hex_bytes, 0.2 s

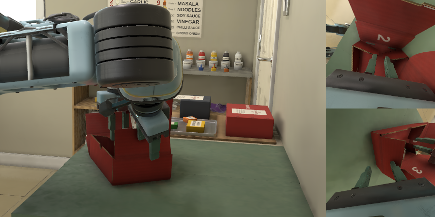R -23 289 980, 2 83 55, -45 -48 75, 54. L -109 329 1195, 1 100 0, 93 -1 38, 23. Base. Camera 1192, 1 20 98, 100 -4 0

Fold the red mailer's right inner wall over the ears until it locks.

81C89089A8008008007DD800800800800800800CC2800800800
